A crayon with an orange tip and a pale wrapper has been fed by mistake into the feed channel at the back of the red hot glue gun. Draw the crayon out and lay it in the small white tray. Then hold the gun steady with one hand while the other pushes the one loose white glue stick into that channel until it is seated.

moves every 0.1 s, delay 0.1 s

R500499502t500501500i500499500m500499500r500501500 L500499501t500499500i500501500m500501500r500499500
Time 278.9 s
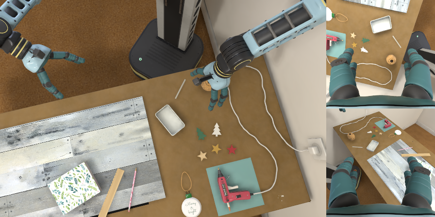C580 R425692310568562462458492410112t519434631i519566631m481566631r481434631e403686400 L537705304482597483458508590112t519566631i519434631m481434631r481566631e607621349

R504499504500501500500t500512500i500488500m500488500r500512500 L501500498499498500500t500488500i500512500m500512500r500488500
R510498508500503499500 L503500492498496501500i500512500m500512500
R521497516500505497500t500511500i500489500m500489500r500511500 L506501482496492502500t500489500i500511500m500511500r500489500
R533495524500508496500t500511499i500490499m500490499r500510499 L509502471494487504500t500489500i500511500m500511500r500489500
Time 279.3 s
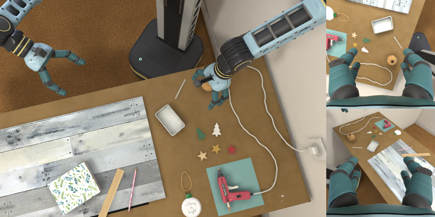C580 R427691311568562461456492411094t519445631i519556632m481556632r481444632e403687401 L537705302482597482455508589095t519555631i519444631m481444631r481556631e607621349

R543493531500511495500t500511500i500489500m500489500r500510500 L512503462493483505500t500489500i500511500m500511500r500489500
R549492535500512494500t500511500i500489500m500489500r500511500 L514503457492480505500t500489500i500511500m500511500r500489500
R552492537500513493500t500512500i500489500m500489500r500511500 L514503454491479505500t500489500i500511500m500511500r500489500
R553492537500513493500t500511500i500489500m500489500r500511500 L514504453490479505500t500489500i500511500m500511500r500489500
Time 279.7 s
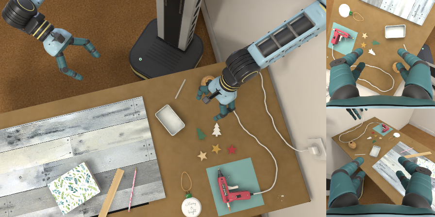C580 R442689321565559452444495417070t519458631i519544631m481544631r481456631e406695411 L541706289482594471438512578071t519542631i519456631m481456631r481544631e607622348

R548493534500511493500t500512500i500489500m500489500r500511500 L514504453490479506500t500490500i500511500m500511500r500489500
R541493529499509494500t500512500i500488500m500488500r500512500 L514504453490479506500t500495500i500504500m500504500r500496500
R529495521499506495500t500512500i500488500m500488500r500512500 L514503453490479506500t500497500i500505500m500505500r500495500
R517497513500504497500t500511500i500488500m500488500r500512500 L513503453490479505500t500497499i500504499m500504499r500496499
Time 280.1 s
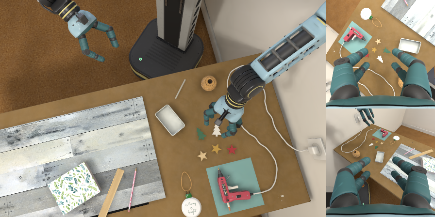C580 R457687331562554443433498426042t519473631i519531632m481531632r481469632e412702422 L546708272484589457420514558051t519532631i519465632m481465632r481535632e607627344

R507498506t500506500i500489500m500489500r500512500 L513503453490479505500t500493498i500510498m500510498r500490498
R502499503t500504500i500494500m500494500r500506500 L513503453490479505500t500498499i500503499m500503499r500497499
Ri500497499m500497499r500502499 L514503453490479505500t500502500i500499500m500499500r500501500
Rt500506499i500493498m500493498r500507498 L514503453490479505500t500504501i500497501m500497501r500503501
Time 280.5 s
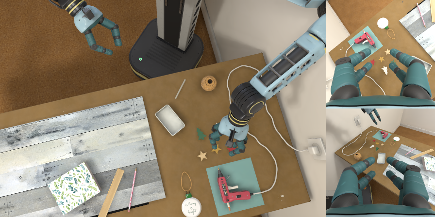C580 R460686333561553442431500428023t519481631i519520632m481520632r481480632e414704425 L551709255491583445408514536040t519528630i519472630m481472630r481528630e605634338

Rt500501500i500498500m500498500r500502500 L514503453490479505500
Rt500499500 L513503453490479505500
L513503453490479505500
L512503452490479506500
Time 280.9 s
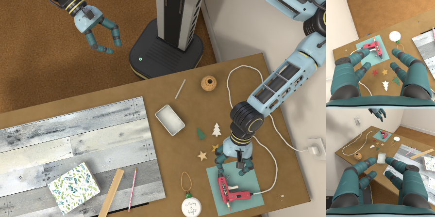C580 R460686333561553442431500427019t519483631i519518631m481518631r481482631e414704425 L557711238501577436401510511046t519531631i519469631m481469631r481531631e602644332

L513503453490479505500
L512503455490479505500
L510502462491482504500
L507501472493487503500
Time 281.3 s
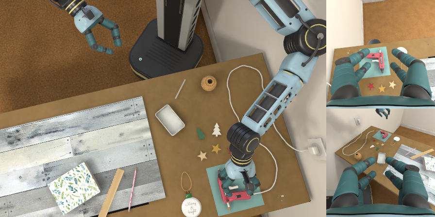C580 R460686333561553442431500427020t519482631i519518631m481518631r481482631e414704425 L561712221513570430401503485046t519531631i519469631m481469631r481531631e594655325

L505500483495492502500
hold
L501499499498498500500
hold
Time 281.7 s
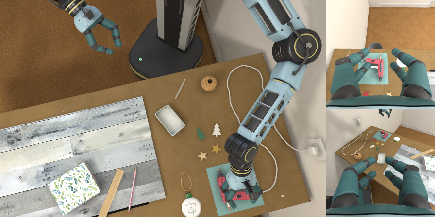C580 R460686333561553442431500427020t519482631i519518631m481518631r481482631e414704425 L563713215518567428403500476046t519531631i519469631m481469631r481531631e589660321

hold
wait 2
L499498502
R500499503 L499497502
hold
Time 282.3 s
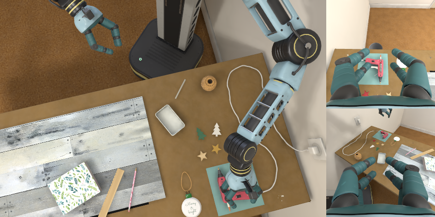C580 R460686333561553442431500427020t519482631i519518631m481518631r481482631e414704425 L563713215518567428403500476046t519531631i519469631m481469631r481531631e589660321

L500497502
L500498502
hold
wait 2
R499503501e503505499 L500502502e499502499
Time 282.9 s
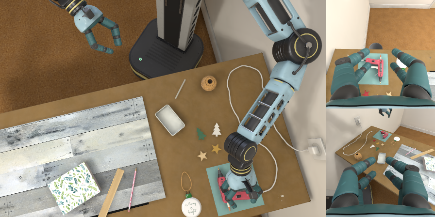C580 R460686334561553442431500427020t519482631i519518631m481518631r481482631e414704425 L563712215518567428403500476046t519531631i519469631m481469631r481531631e589660321

R499509501e503511499 L500508502e499508499
R500517502e502518499 L500516501e499516499
R500524502e500523500 L499523501e498523499
R500530502e500526503 L499529501e498528499
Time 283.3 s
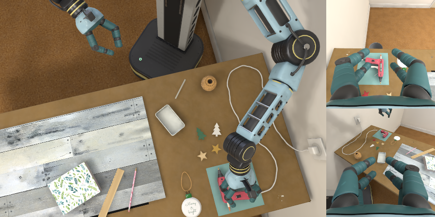C580 R460690334562553442431500427020t519482631i519518631m481518631r481482631e415707425 L563716215518567428403500476046t519531631i519469631m481469631r481531631e589662321

R499530501e501527503 L499529502e498528499
R499528501e501526501 L500527502e498527499
R500525501e500525500 L500525501e499526499
R500524502e500525499 L500523501e499526499
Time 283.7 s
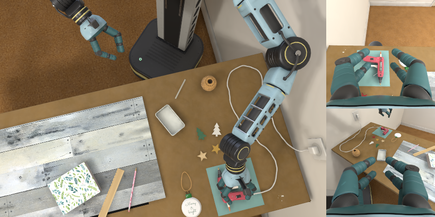C580 R460700334562553442431500427020t519482631i519518631m481518631r481482631e415716426 L563726215518567428403500476046t519531631i519469631m481469631r481531631e589671321

R500524502e500525499 L499523501e499526499
R500525502e500526500 L500524502e499526500
R500526501e500526500 L500525502e499526499
R500526501e500526500 L500525502e499527499
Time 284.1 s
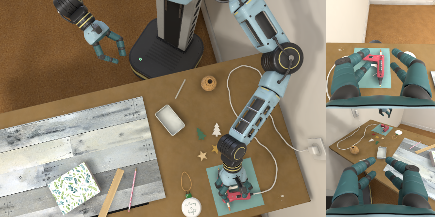C580 R460709334562553442431500427020t519482631i519518631m481518631r481482631e415724426 L563735215518567428403500476046t519531631i519469631m481469631r481531631e589680321

R499525501e500525499 L500524501e499526499
R499524501e500525499 L499523501e499526499
R499524502e499525499 L500523501e499526499
R500524502e499526499 L500523501e499526499
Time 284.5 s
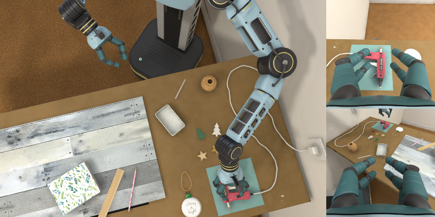C580 R460718334562553442431500427020t519482631i519518631m481518631r481482631e415733426 L563744215518567428403500476046t519531631i519469631m481469631r481531631e589689321

R500525502e500526499 L500524501e499527500
R500523501e500525497 L500522501e500526500
R500518501e499524495 L499518502e500524500
R500510501e499516495 L500510502
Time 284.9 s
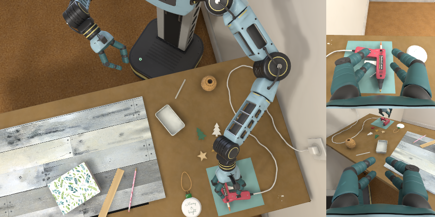C580 R460726334561553442431500427020t519482631i519518631m481518631r481482631e415742426 L563752215518567428403500476046t519531631i519469631m481469631r481531631e589698321

Re499508497
hold
hold
L499504501t500499500i500501500m500501500r500499500
L499509501t500496500i500507499m500507499r500493499
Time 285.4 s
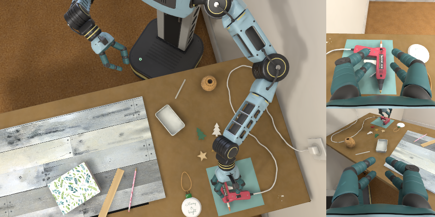C580 R460728334562553442431500427020t519482631i519518631m481518631r481482631e415746425 L563754215518567428403500476046t519531631i519469631m481469631r481531631e589701321

L499515501t500497500i500503500m500503500r500497500
L499519502t500495499i500508499m500508499r500492499
L499522502t500500501i500499500m500499500r500501500
L498523502500501500500t500501500
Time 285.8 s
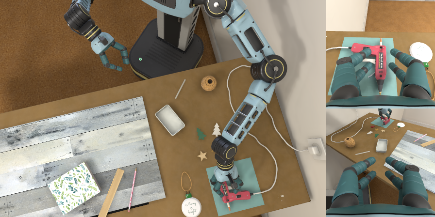C580 R460728334561553442431500427020t519482631i519518631m481518631r481482631e415746425 L563758215518567428403500476038t519528631i519473631m481473631r481527631e588703321

L499519502
L499515502
hold
hold
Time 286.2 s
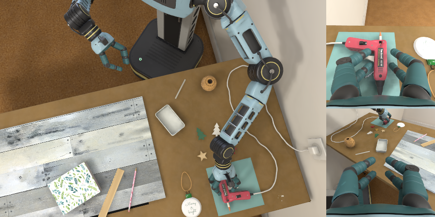C580 R460728334561553442431500427020t519482631i519518631m481518631r481482631e415746425 L563766215518567428403500476040t519529631i519472631m481472631r481528631e586706321

L500500501
Lt500495500i500504500m500504500r500496500
hold
Lt500495500i500505500m500505500r500496500
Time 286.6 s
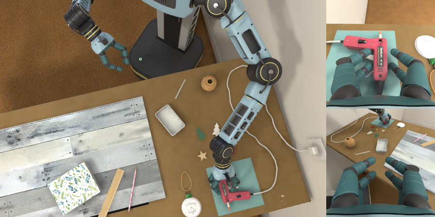C580 R460728334561553442431500427020t519482631i519518631m481518631r481482631e415746425 L563767216518567428403500476039t519528631i519472631m481472631r481528631e586706320

Lt500495500i500504500m500504500r500496500
Lt500496500i500504500m500504500r500496500
Lt500496500i500504500m500499500r500496500
Lt500499499m500503499
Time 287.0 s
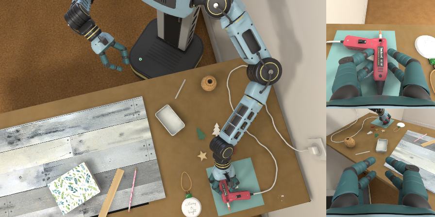C580 R460728334561553442431500427020t519482631i519518631m481518631r481482631e415746425 L563767215518567428403500476027t519521631i519478631m481476631r481523631e586706320

Lt500495498i500509497m500511497r500489497
Lt500490496i500516494m500520494r500482494
Lt500489496i500517493m500521493r500480492
Lt500494498i500510496m500519493r500481493
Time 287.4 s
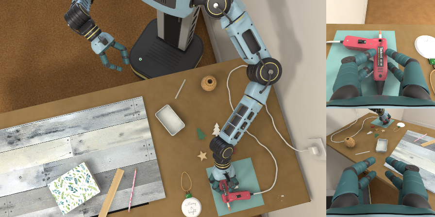C580 R460728334561553442431500427020t519482631i519518631m481518631r481482631e415746425 L563767215517567428403500477013t519515629i519486629m481478631r481522631e586706320

Lt500500501i500501499m500516494r500484494
Lt500510504i500486506m500503500r500497500
Lt500509504m500503501r500496500
Lm500504501
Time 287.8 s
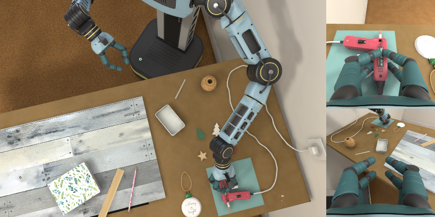C580 R460728334562553442431500427020t519482631i519518631m481518631r481482631e415746425 L563767215517567428403500477004t519512628i519492626m481478631r481522631e586706320

Lm500506500r500494500
Lr500493499
Lm500507499
Lr500492498
L500498502500501500500m500508498r500491498
L501497503500503500500m500509498
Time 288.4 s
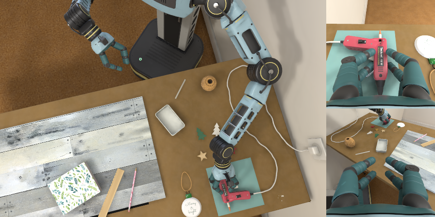C580 R460728334561553442431500427020t519482631i519518631m481518631r481482631e415746425 L563767216517567428403500477021t519519631i519481631m481478632r481523632e586706320

L502497507500507500500r500490497
L503496511499512500500m500510497
L504496515499516500500r500489497
L505497517500519500500m500510497r500488497
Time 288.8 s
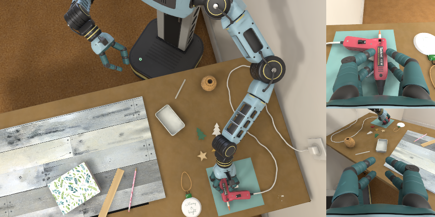C580 R460728333562553442431500427020t519482631i519518631m481518631r481482631e415746425 L563766217512567427401500483021t519519631i519481631m481478632r481523632e589704322

L506498518500521500500m500511496r500488496
R499500501 L506498519500522500500r500487496
L506499519500522500500m500512496r500486496
L505498519501522500500r500486495
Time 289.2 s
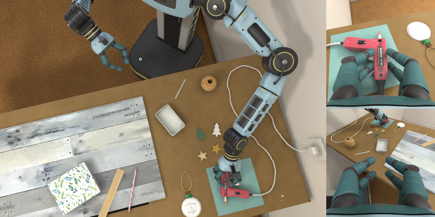C580 R460728334562553442431500427020t519482631i519518631m481518631r481482631e415746425 L565766223495567426400500507022t519519631i519481631m481478632r481522632e597697327

L505499519501522500500m500513496
L505498518500521501500r500485495
L505498517499519501500m500514496r500485495
L506498515499517500500r500484494
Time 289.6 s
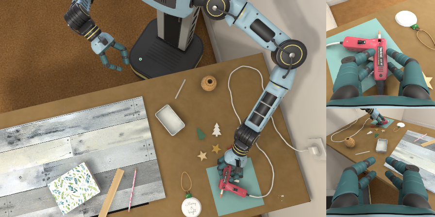C580 R460728334562553442431500427020t519482631i519518631m481518631r481482631e415746425 L566767229476568431405500532022t519519631i519481631m481478632r481522632e600691330

L505498514499517500500m500515495
L504498513500516500500r500483494
L502498511499515501500m500516495
L501499508499512501500r500483494
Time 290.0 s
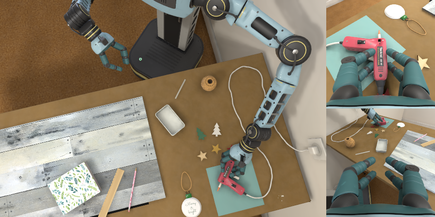C580 R460728334562553442431500427020t519482631i519518631m481518631r481482631e415746425 L568767234463568436413500550022t519519631i519481631m481478632r481522632e602687332

L500500505t500509500i500491500m500508496r500491495
L500500503t500510500i500490500m500505496r500494495
Lm500504497r500495496
L500499501500501500500m500503498r500496497
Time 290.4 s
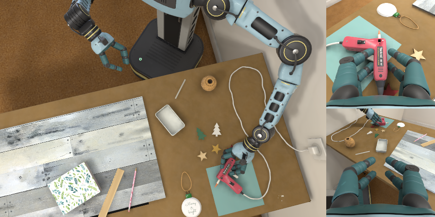C580 R460728334561553442431500427020t519482631i519518631m481518631r481482631e415746425 L568767236456567440419500559034t519525631i519476631m481478631r481522630e602687332

Lm500502499r500497498
Lm500501499r500498499
Lm500500499r500499499
Lm500499500r500501500
Lm500498500r500502500
Lm500498501r500502501
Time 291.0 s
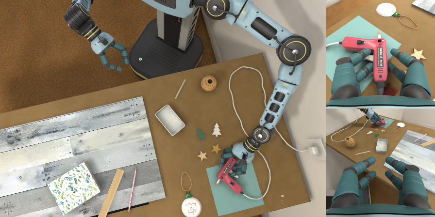C580 R460728334561553442431500427020t519482631i519518631m481518631r481482631e415746425 L568767236456567440419500559041t519529631i519471631m481476629r481523629e602688332

Lm500497501r500504501
Lm500496502r500504502
L500497502r500504501
L500494502m500497501
L499488501
L499480500500500499500
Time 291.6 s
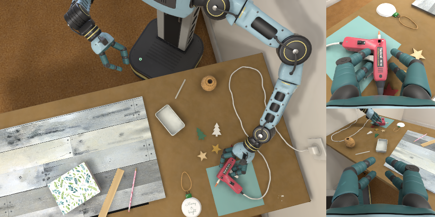C580 R460728334561553442431500427020t519482631i519518631m481518631r481482631e415746425 L568766236456567440419500559041t519529631i519471631m481472631r481528631e602687333

L496475497500500497500t500495500i500505500m500505500r500496501
L490478491500500493500
L482484483500500489500t500495500i500505500m500505500r500496500
L475493474500499484500t500497499i500504499m500504499r500496499
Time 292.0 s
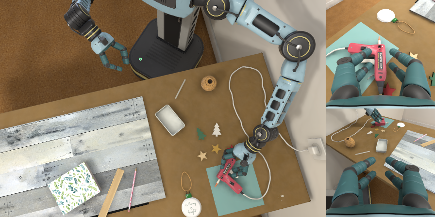C580 R460728334561553442431500427020t519482631i519518631m481518631r481482631e415746425 L567760235458568440420502559035t519525631i519474631m481474631r481527631e603684333

L473498468499497481500t500499500i500501500m500501500r500498500
L473500465498496479500m500501500
L475500467498496481500
L479500475498497484500
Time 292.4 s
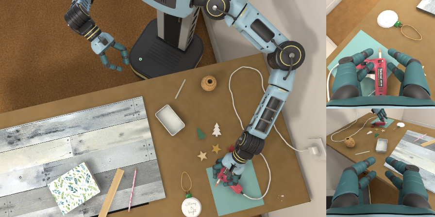C580 R460728333561553442431500427020t519482631i519518631m481518631r481482631e415746425 L558759225473576441421518559030t519523631i519477631m481477631r481524631e597694327

L485500483498498489500
hold
L497499498499500497500
L499499501
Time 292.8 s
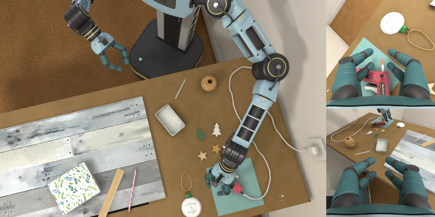C580 R460728333561553442431500427020t519482631i519518631m481518631r481482631e415746425 L553759217486578439423530556030t519523631i519477631m481477631r481524631e589702321

hold
hold
L501503500500499500500t500495500i500505500m500505500r500495500
L502508500500497500500
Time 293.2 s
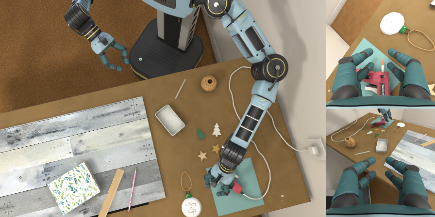C580 R460728334561553442431500427020t519482631i519518631m481518631r481482631e415746425 L553759217486578439423531556030t519523631i519477631m481477631r481524631e589702321

L502515500t500495500m500505500r500495500
L501519501500498500500t500498499i500503499m500503499r500497499
L500518501t500494498i500509497m500509497r500490497
L500514501t500498499i500503499m500503499r500496499
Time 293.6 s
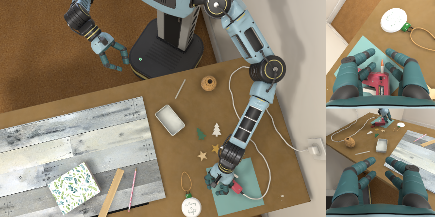C580 R460728334561553442431500427020t519482631i519518631m481518631r481482631e415746425 L553764217488578439422531554020t519518631i519481631m481482631r481518631e587704320

Lt500495499i500507498m500507498r500493498
L500503502t500502502i500497502m500497502r500503502
Lm500496502
Lt500498501i500501502m500501502r500499502
